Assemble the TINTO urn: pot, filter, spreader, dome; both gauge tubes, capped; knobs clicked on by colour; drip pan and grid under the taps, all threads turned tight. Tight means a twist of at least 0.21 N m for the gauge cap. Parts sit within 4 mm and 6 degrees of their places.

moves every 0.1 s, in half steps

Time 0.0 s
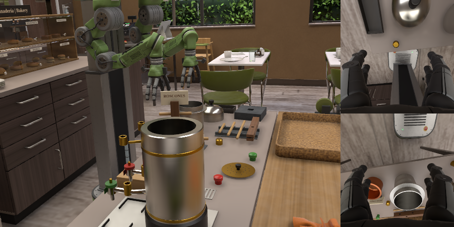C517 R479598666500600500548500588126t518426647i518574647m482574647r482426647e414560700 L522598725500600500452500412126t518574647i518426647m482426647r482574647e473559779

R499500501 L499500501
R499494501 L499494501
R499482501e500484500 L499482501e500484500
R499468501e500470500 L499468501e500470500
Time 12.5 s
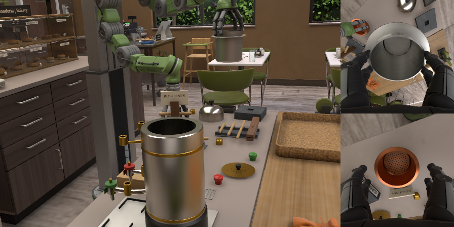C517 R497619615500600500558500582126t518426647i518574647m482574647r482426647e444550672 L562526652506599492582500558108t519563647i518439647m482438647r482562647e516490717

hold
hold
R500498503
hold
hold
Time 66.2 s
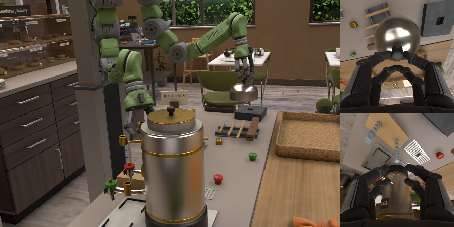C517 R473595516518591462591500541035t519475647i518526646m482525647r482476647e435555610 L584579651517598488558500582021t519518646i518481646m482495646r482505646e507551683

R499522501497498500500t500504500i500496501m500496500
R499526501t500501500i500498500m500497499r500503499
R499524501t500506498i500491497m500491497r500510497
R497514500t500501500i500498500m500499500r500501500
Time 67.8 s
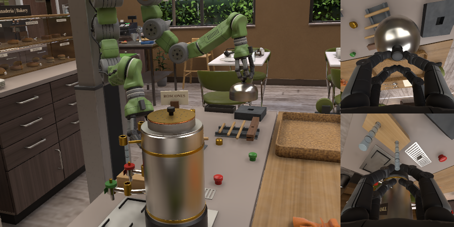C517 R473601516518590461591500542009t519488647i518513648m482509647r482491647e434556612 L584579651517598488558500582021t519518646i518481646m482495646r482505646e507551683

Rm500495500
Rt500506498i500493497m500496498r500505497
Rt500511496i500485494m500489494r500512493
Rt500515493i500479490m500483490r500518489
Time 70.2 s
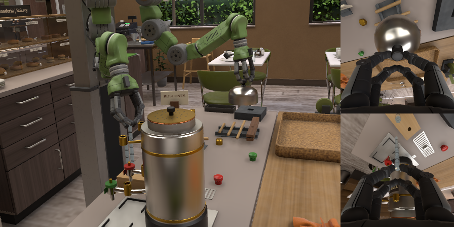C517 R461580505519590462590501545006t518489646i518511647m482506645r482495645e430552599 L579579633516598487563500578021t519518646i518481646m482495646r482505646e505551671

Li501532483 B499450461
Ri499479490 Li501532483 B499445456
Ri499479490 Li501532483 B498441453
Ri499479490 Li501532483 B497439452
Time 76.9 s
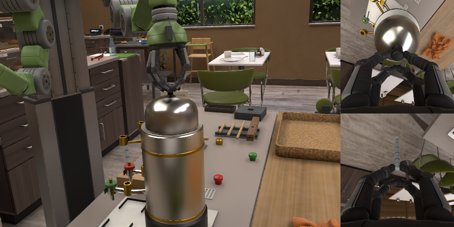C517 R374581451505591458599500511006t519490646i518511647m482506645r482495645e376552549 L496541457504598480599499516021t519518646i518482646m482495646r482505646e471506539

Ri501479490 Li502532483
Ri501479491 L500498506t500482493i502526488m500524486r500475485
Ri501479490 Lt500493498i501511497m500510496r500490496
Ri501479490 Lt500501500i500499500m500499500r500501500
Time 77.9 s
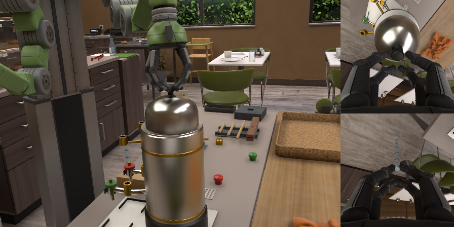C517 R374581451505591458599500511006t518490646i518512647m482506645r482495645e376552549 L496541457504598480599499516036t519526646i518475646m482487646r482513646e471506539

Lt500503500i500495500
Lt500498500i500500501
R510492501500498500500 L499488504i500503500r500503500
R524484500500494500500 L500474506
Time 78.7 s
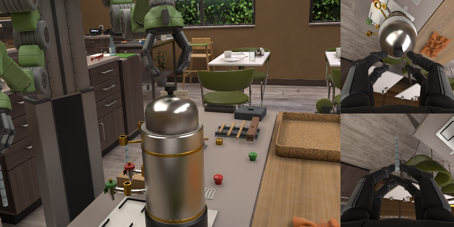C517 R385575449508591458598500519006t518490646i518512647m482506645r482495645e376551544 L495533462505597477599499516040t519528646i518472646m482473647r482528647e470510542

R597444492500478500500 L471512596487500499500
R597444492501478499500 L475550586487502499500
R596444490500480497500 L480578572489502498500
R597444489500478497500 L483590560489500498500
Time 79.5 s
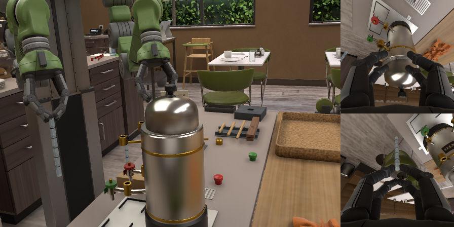C517 R429551444521591463587500549006t518490646i518512647m482506645r482495645e387540522 L486556490507591459599499516040t519528646i518472646m482473647r482528647e461547573

R596444493500478497500 L496516513
R596446490499478499500 L499506507
R596444490499478499500
R596444490500478497500
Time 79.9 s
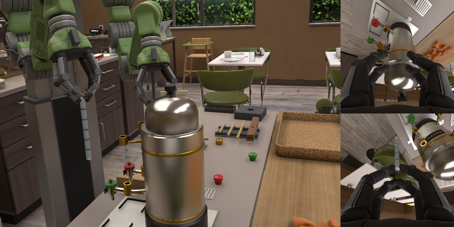C517 R450539442526591467578500562006t518490646i518512647m482506645r482495645e399530512 L486559491507590458599500516040t519528646i518472646m482473647r482528647e460549575

R593444502500476497500 Le497480506
R586448519499474499500
R557464550499474499500 Le497482506
R524482574500474497500 Le499484504
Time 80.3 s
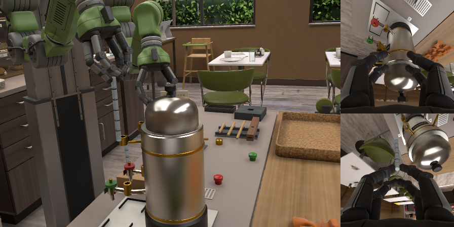C517 R466530443531591472567500574006t518490646i518512647m482506645r482495645e408521508 L486559491507591458599500516040t519528646i518472646m482473647r482528647e460548575

R499494569500480497500e492508520 Le499488504
R489500547499488499500
R492502523
hold
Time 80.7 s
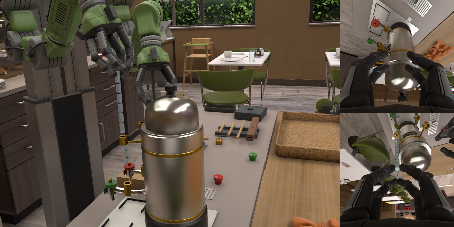C517 R467529456536590475558500581006t518490646i518512647m482506645r482495645e405524513 L486558491507590458599500516040t519528646i518472646m482473647r482528647e460547576

R500500500
R500500500501500501500
hold
hold
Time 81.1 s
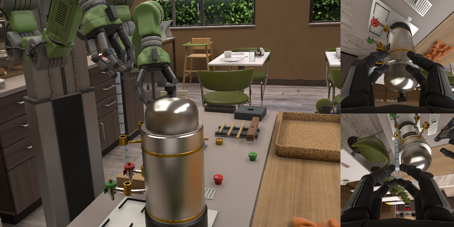C517 R467530455535591476558499582006t518490646i518512647m482506645r482495645e405524513 L486559491507591458599500516040t519528646i518472646m482473647r482528647e460547576

hold
hold
R497504503 Le504508490
R496510504501500499500
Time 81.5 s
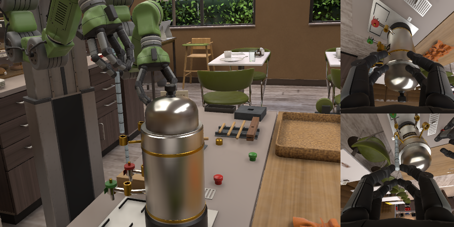C517 R467530456535590476558499582006t518490646i518512647m482506645r482495645e405524513 L486558491507590458599499516040t519528646i518472646m482473647r482528647e460547576

R497514503e494512503
R500512503e495506506
R499512504e497508506
R499508504e499508501
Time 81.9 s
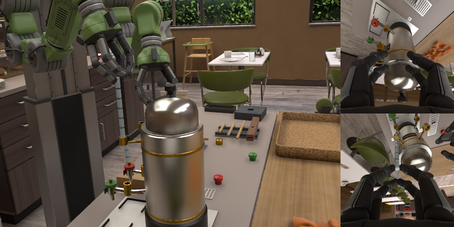C517 R467533456536590477558498581006t518490646i518512647m482506645r482495645e404526514 L486558491507590458599500516040t519528646i518472646m482473647r482528647e460548576

Re500504500
hold
hold
R499508504
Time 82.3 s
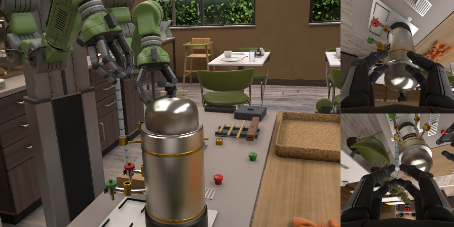C517 R467534456536590476558498581006t518490646i518512647m482506645r482495645e404527514 L486558491507590458599500516040t519528646i518472646m482473647r482528647e460548576

R499520504t501514493i499479490
R499536504i499479490
R499548501i499479490
R499556501i499479490
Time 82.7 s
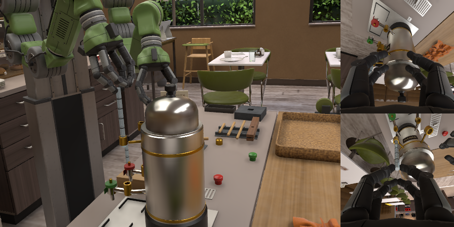C517 R467541456536590476558498581006t519490646i518512647m482506645r482495645e403532515 L486558491507590458599500516040t519528646i518472646m482473647r482528647e460548576

R499558501i499479490
R499558504i499479490
R500558503
R500558503
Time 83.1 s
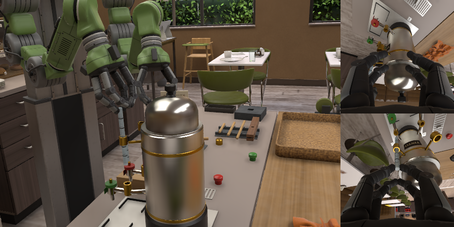C517 R467552456536590477558498581006t519490646i518512647m482506645r482495645e400539518 L486559491507590458599500516040t519528646i518472646m482473647r482528647e460548576

R499554504
R497542503
R497528503
R500512503
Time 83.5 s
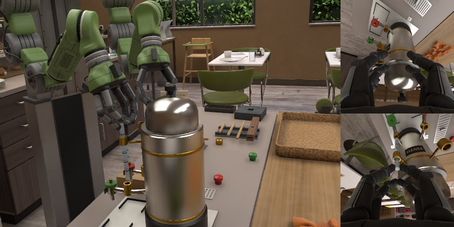C517 R467563456536590477558498582006t519490646i518512647m482506645r482495645e398544520 L486558491507590458599500516040t519528646i518472646m482473647r482528647e460548576

R500502503
hold
hold
R499500501499500499500
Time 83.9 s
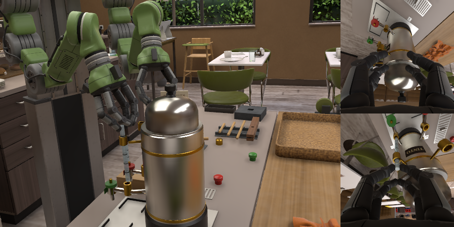C517 R467563456536590476558498581006t519490646i518512647m482506645r482495645e398544520 L486559491507590458599500516040t519528646i518472646m482473647r482528647e460548576

R499502501
hold
hold
hold
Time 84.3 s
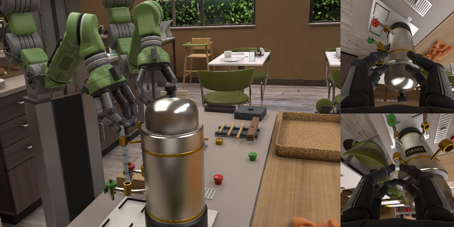C517 R467564456536590476558498582006t519490646i518512647m482506645r482495645e398544521 L486558491507590458599500516040t519528646i518472646m482473647r482528647e460548576

R500502503
hold
hold
R499498501
hold
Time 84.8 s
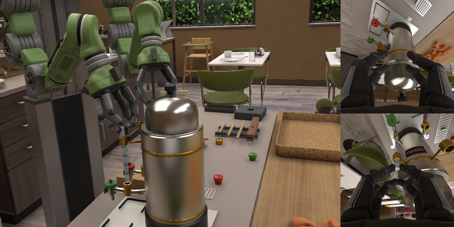C517 R467564456536590476558498582006t519490646i518512647m482506645r482495645e398545521 L486558491507590458599500516040t519528646i518472646m482473647r482528647e460548576

hold
hold
R500498503
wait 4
R500504503497500500500
R501510501
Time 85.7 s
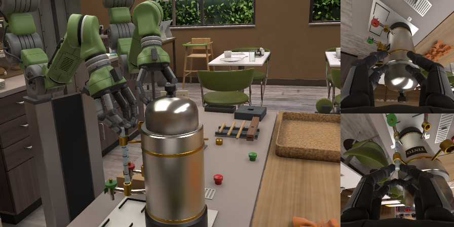C517 R467565456536590475558499582006t519490646i518512647m482506645r482495645e398545521 L486558491507590458599500516040t519528646i518472646m482473647r482528647e460548576

R499512501
R499508501
R499506501
hold
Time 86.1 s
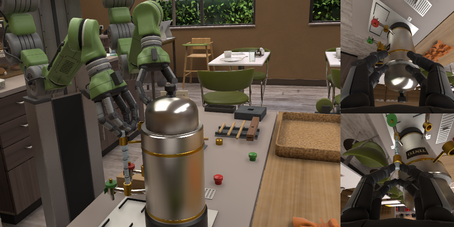C517 R467567456536590475558499582006t519490646i518512647m482506645r482495645e397546522 L486558491507590458599500516040t519528646i518472646m482473647r482528647e460548576

hold
Rt500507497i500489496m500491496r500509496 Lt500496500i500504500m500505500r500494500
Rt500501500i500499500m500499500r500501500
Rt500499500i500501500m500501500r500499500 Lt500496500i500504500m500505500r500494500
Rt500499500i500502500m500501500r500499500 Lt500496500i500504500m500503500
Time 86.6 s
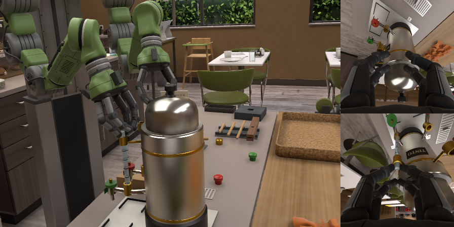C517 R467567456536590475558499582009t519488647i518513647m482507646r482494646e397546521 L486558491507590458599500516032t519524646i518476646m482477647r482522647e460548576

Rt500498499i500502499m500502499r500498499 Lt500497499i500504499m500505498r500495498
Rt500498499i500502499m500502499r500498499 Lt500490497i500515496m500515495r500484495
Rt500494500i500505500m500508500r500491500 Lt500499500i500501500m500502500r500498500
Rt500496500i500504500m500508501r500490501 Lt500493498i500510497m500510497r500491497
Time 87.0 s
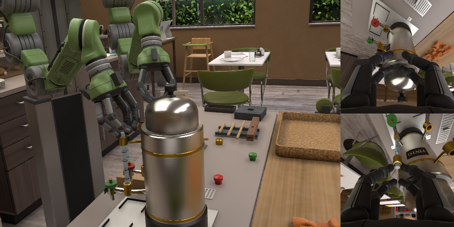C517 R467567455536590475558499582013t519486646i518515646m482509645r482492645e397546522 L486559491507590458599500516016t519517645i518485644m482486644r482513644e460548576

Ri500502500m500507501 Lt500504502i500494503m500492503r500509503
Li500495502m500493502r500508502
R500492503t499500500 L496502504t500505502i500493502
R500482503 L489510512
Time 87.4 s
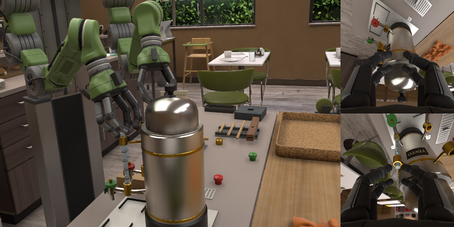C517 R467567456536590475558499581020t519482646i518518647m482517646r482483646e397546521 L486559491507590458599500516024t519520647i518480646m482480646r482520646e460548576

R486472503r500499500 L478524524
R462466506 L466540537
R435468508 L455552549
R413480509 L447560557
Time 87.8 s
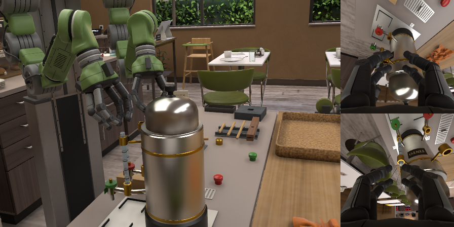C517 R462561456536590475558499582020t518482646i518518647m482517646r482482646e394545523 L481565496507590458599500516026t519521647i518479646m482480646r482521647e455554585

R406488508 L444566560
R411492508e459500527 L443568559
R429494506e469494525 L446568559
R452498505 L446568559
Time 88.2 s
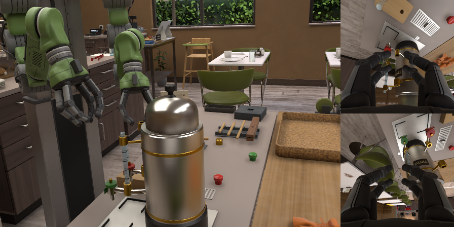C517 R442559458537590475558499582020t518482646i518518647m482517646r482482646e386545528 L468581510508590458599499516026t519521647i518479646m482480646r482521647e448561603

R475498504 L447566557
L453560552
R497500503 L462548541
R499500501 L473532529
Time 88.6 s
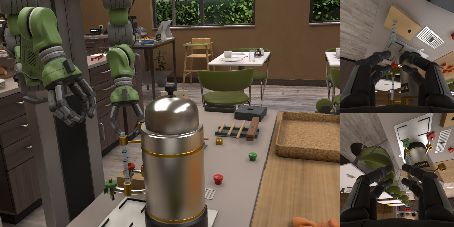C517 R439559458536590475558499582020t518482646i518518647m482517646r482482646e384545530 L458593521507590458599499516026t519521647i518479646m482480646r482521647e445563619

L484516518
hold
hold
L500500503
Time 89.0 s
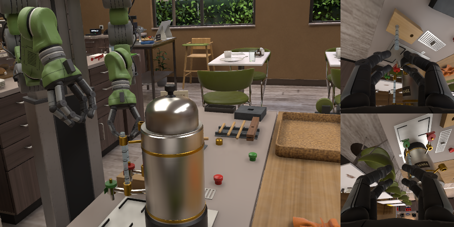C517 R439559458536590475558499582020t518482646i518518647m482517646r482482646e384545530 L456595522507590458599500516026t519521647i518479646m482480646r482521647e445563622

hold
L500506503501498501500
L497516500
L497524500
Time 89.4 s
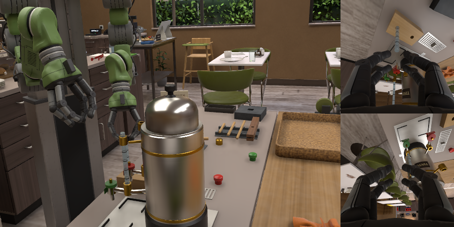C517 R439559458536590475558499582020t518482646i518518647m482517646r482482646e384545530 L456597523507591459599500517026t519521647i518479646m482480646r482521647e445563622

L499526501
L499520501
hold
hold
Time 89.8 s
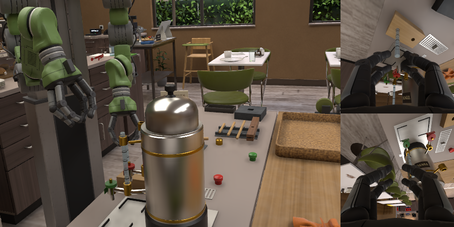C517 R439559458536590475558499582020t518482646i518518647m482517646r482482646e384545530 L456602522507591459599500517026t519521647i518479646m482480646r482521647e445563623

hold
hold
hold
L500498500
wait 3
Lt500495500i500505500m500504500r500495500
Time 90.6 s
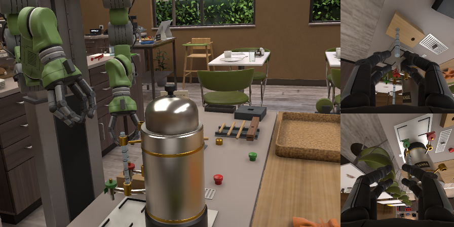C517 R439559458536590475558499582020t518482646i518518647m482517646r482482646e384545530 L456601522507591459599500517025t519520647i518479646m482480646r482521647e445563622

hold
Lt500495500m500504500r500495500
Lt500495500i500505500m500504500r500495500
Lt500495500i500505500m500504500r500495500
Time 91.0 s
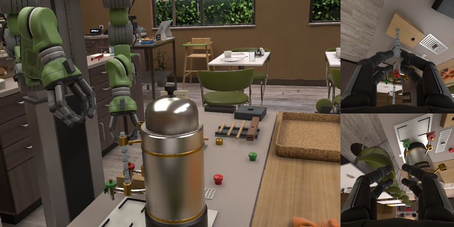C517 R439559458536590475558499582020t518482646i518518647m482517646r482482646e384545530 L456601522507591459599500517012t519513647i518485647m482485646r482514647e445563622

Lt500495500i500505500m500504500r500495500
Lt500497500i500502500m500504500r500495500
Lt500500499i500500499m500504500r500495500
Li500500499m500504500r500495500
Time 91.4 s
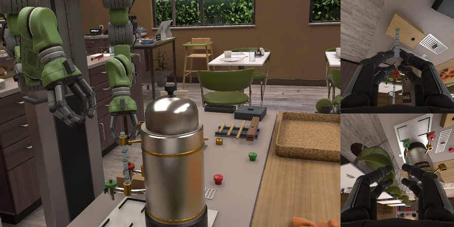C517 R439559458536590475558499582020t518482646i518518647m482517646r482482646e384545530 L456601522507591459599500517010t519512647i518486647m482489646r482508647e445563622

Lm500505500r500495500
Lm500505500
Lm500505500
Lt500496499i500507498m500506497r500493497
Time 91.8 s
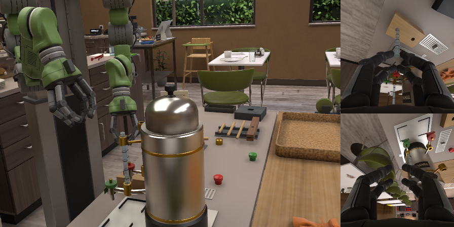C517 R439559458536590475558499582020t518482646i518518647m482517646r482482646e384545530 L456601522507591459599500517011t519512646i518486646m482493647r482506647e445563622

Lt500491496i500514494m500513493r500485492
Lt500487494i500519491m500518489r500479488
Li500518492
L499492501
